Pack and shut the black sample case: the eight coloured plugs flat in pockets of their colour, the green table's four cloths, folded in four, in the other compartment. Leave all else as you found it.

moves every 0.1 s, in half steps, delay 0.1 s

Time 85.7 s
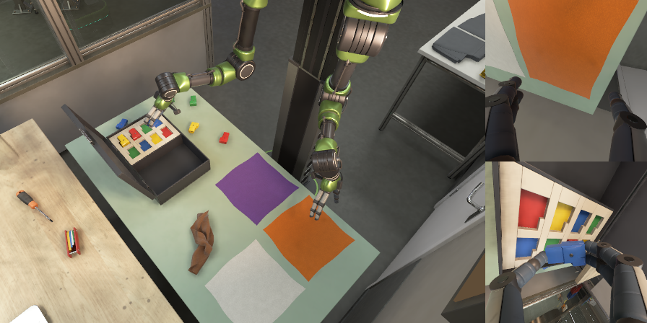C557 R410772480449582474476457413052t500465645i512534646m488535646e504732527 L587778381499588452574533559126t500575645i512426647m488426647e597729480

R483500473529460490500
R482500471529460490500
R482502471528460488500
R482504471526460489500
R482504471525460487500
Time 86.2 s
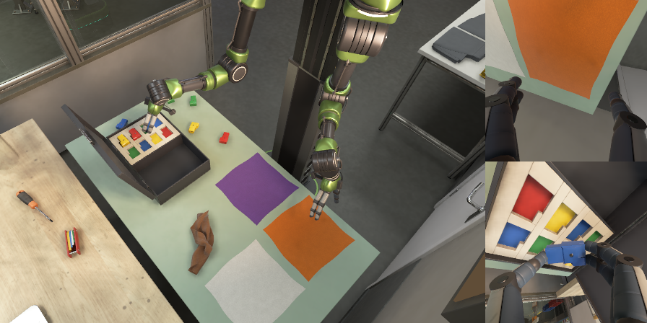C557 R406773473464591480502479402052t500465645i512534646m488535646e494730518 L587778381499588452574533559126t500575645i512426647m488426647e597729481

R483504473524460486500
R483504473524460486500
R484506474523458484500
R484506474523458484500
R484506477522458482500
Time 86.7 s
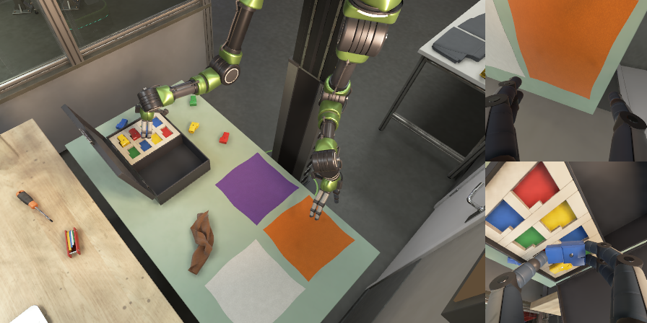C557 R403775468477596486526493404052t500465645i512534646m488535646e487726512 L587778381499588452574533559126t500575645i512426647m488426647e597729481

R485508479518460480500
R487510482519460477500
R488514484517460478500
R489516486515458482500
R493522488509466488500
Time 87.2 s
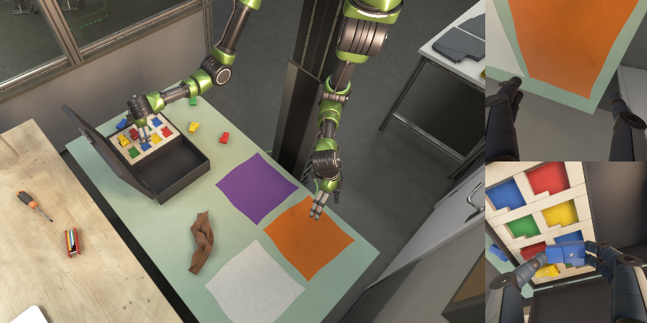C557 R400777464494600496553500415052t500465645i512534646m488535646e479721505 L587778381499588452574533559126t500575645i512426647m488426647e597729481

R495524491504474495500
R500520496
R501510497500492500500
hold
hold
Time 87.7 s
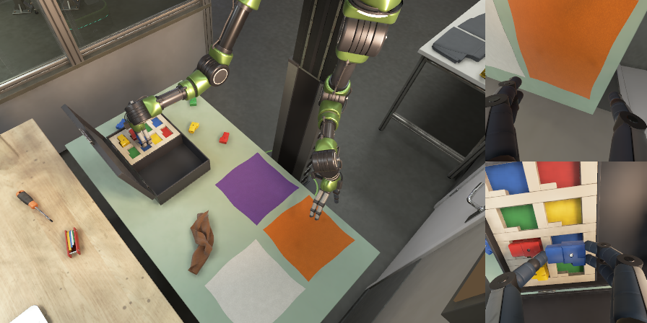C557 R399781462500600500566500425052t500465645i512534646m488535646e477720503 L587778381499588452574533559126t500575645i512426647m488426647e597729481

hold
R503510501
R504522502
R504528502
R504526502
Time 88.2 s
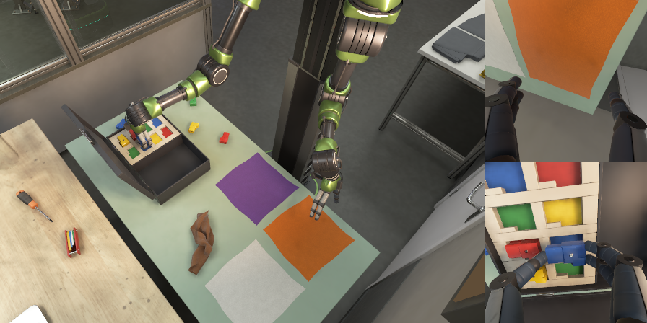C557 R399784462500600500567500426052t500465645i512534646m488535646e477720503 L587778381499588452574533559126t500575645i512426647m488426647e597729481

R503520501
R503516501
hold
R501504502
hold
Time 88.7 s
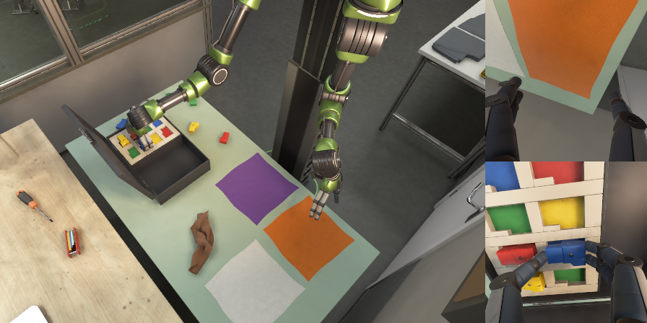C557 R399788462500600500567500426052t500465645i512534646m488535646e477719503 L587778381499588452574533559126t500575645i512426647m488426647e597729481

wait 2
Rt500508499i500493499m500493499
Rt500503500i500498500m500498500
Rt500499500i500501500m500501500
Rt500498500i500502500m500502500
Rt500497500i500503500m500503500
Rt500497500i500504500m500504500
Ri500503500m500503500
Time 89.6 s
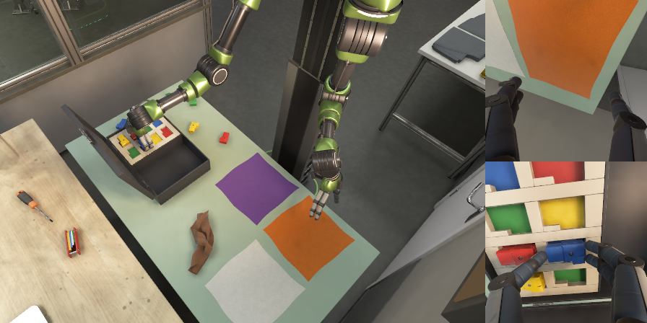C557 R399788462500600500567500426058t500462645i512537647m488537647e477719503 L587778381499588452574533559126t500575645i512426647m488426647e597729481

Rt500498500
hold
R501492502
R501486502
R503476501
R503470501
R503464501
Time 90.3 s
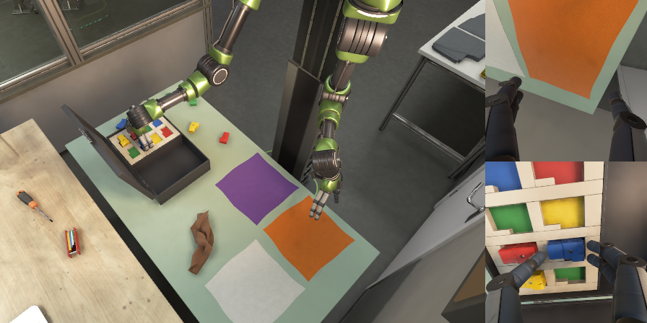C557 R399786462500600500567500426062t500460645i512539647m488539647e477719503 L587778381499588452574533559126t500575645i512426647m488426647e597729481

R501464502
R501472502
hold
hold
hold
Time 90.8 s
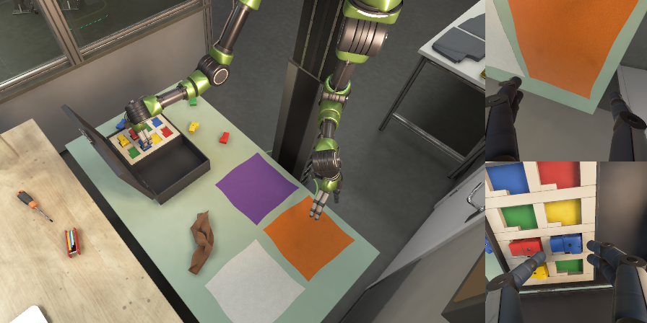C557 R399780462500600500567500426062t500460645i512539647m488539647e478720504 L587778381499588452574533559126t500575645i512426647m488426647e597729481

hold
R505494520500502500500t500493500i500507500m500507500
R509490541
R514486573500506500500
R518482596500506500500m500502500
R521484611500508500500
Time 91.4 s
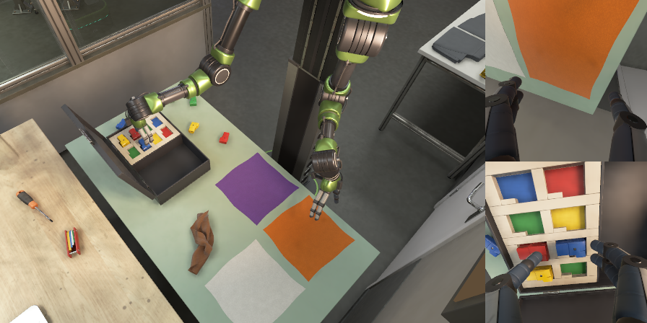C557 R400779467500600500566500425074t500454645i512545647m488545647e480722507 L587778381499588452574533559126t500575645i512426647m488426647e597729481

R522488618500508500500
R521494620500510500500
R521498620500510500500
R520500621502510499500
R520502621502510499500
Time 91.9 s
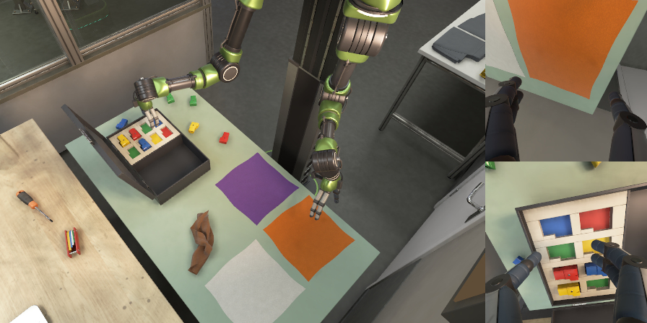C557 R404777490500600499561499421076t500453645i512546647m488546647e489728519 L587778381498588452574533559126t500575645i512426647m488426647e597729481

R520502621502510499500
R520502621500510500500
R520502621501510502500
R520502621501510502500
R519504620503510501500
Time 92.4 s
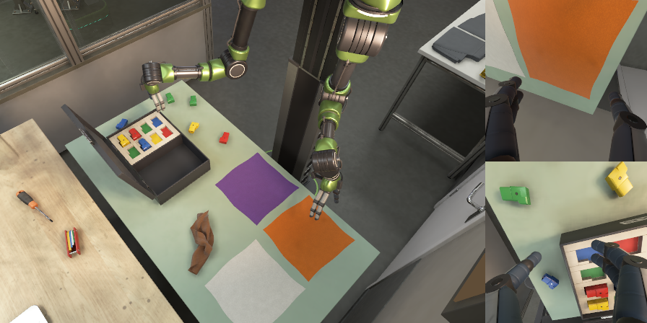C557 R407778514500600499556499417076t500453645i512546647m488546647e498732528 L587778381498588452574533559126t500575645i512426647m488426647e597729481

R518508618502510499500
R516522616502510499500
R516538612500510500500
R517560597501508502500
R515576580501506502500
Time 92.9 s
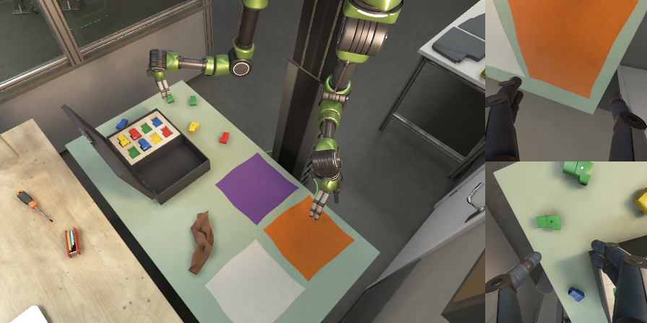C557 R411781538500600499550499413076t500453645i512546647m488546647e504733533 L587778381499588452574533559126t500575645i512426647m488426647e597729480

R511578554
R507568531
R504544514
R502522503
hold
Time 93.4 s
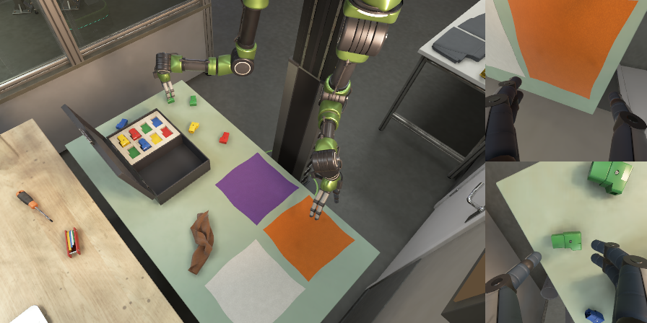C557 R412795549500600500547500412076t500453645i512546647m488546647e507733534 L587778381499588452574533559126t500575645i512426647m488426647e597729480

hold
hold
R503508501
R504516500
R505532501
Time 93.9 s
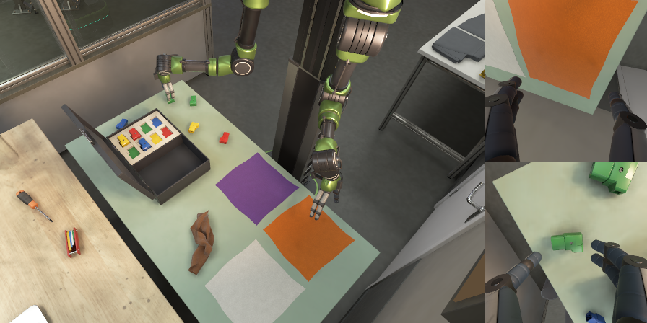C557 R413797549500600500547500412076t500453645i512546647m488546647e507733534 L587778381499588452574533559126t500575645i512426647m488426647e597729480

R507540500
R507540500
R507532500
R504520500
hold
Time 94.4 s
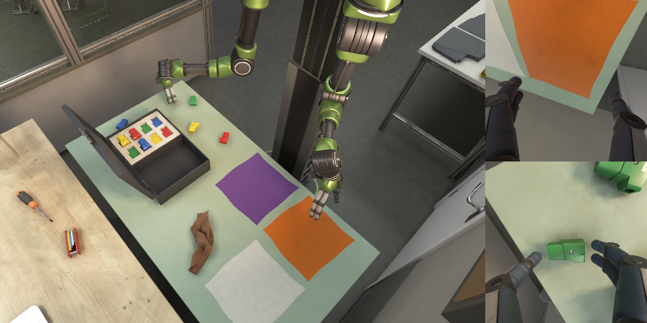C557 R413804549500600500547500412076t500453645i512546647m488546647e507733534 L587778381499588452574533559126t500575645i512426647m488426647e597729480

hold
hold
Rt500505500i500496500m500496500
Ri500495500m500495500
Rt500505500i500495500m500495500
Rt500505500i500495500m500495500
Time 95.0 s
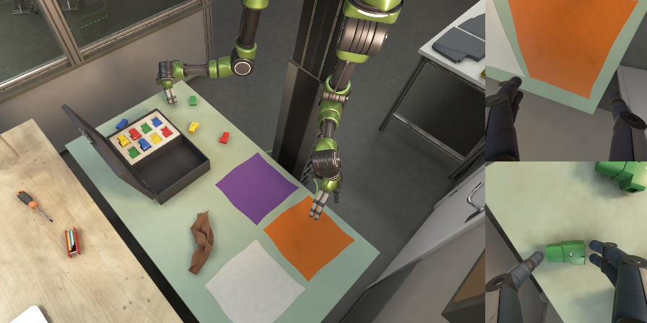C557 R414805549500600500547500412068t500457645i512542647m488542647e507733534 L587778381499588452574533559126t500575645i512426647m488426647e597729480

Rt500505500i500495500m500495500
Rt500505500i500495500m500495500
Rt500505500i500495500m500495500
Rt500505500i500495500m500495500
Rt500501500i500495500m500495500
Rt500502500i500498500m500498500
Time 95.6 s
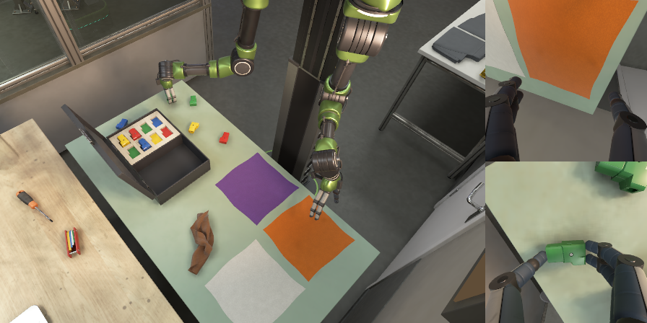C557 R414805549500600500547500412054t500463645i512535647m488535647e507733534 L587778381499588452574533559126t500575645i512426647m488426647e597729480

Rt500507499i500496499m500496499
Rt500512498i500493499m500493499
Rt500512498
Rt500512498i500491499m500491499
hold
Rm500490498
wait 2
R501480502
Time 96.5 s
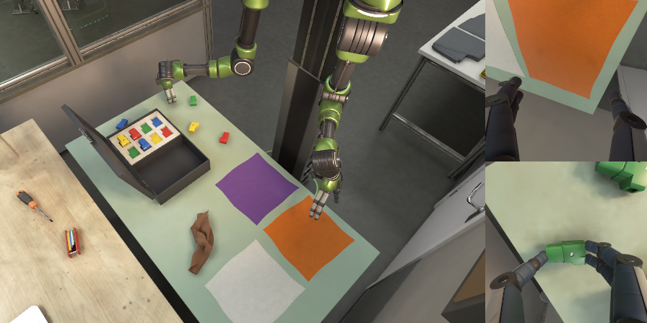C557 R414805549500600500547500412052t500465645i512535647m488535647e507733534 L587778381499588452574533559126t500575645i512426647m488426647e597729480

R503460501
R501430497500498500500
R500410488500496500500
R494400471500494500500
R489404451500492500500
